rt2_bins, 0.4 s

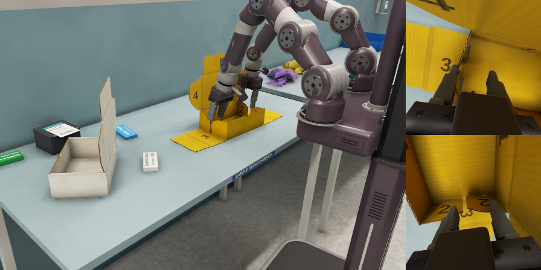R 472 -112 83, 10 -1 -100, 99 -6 10, 54. L 495 90 76, 27 -2 -96, -10 -99 0, 51. Base. Camera -254 1195 601, 54 -73 -42, -80 -60 3

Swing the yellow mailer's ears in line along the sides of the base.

0 129 128 127 128 128 128 98 136 130 116 122 106 129 126 128 128 128
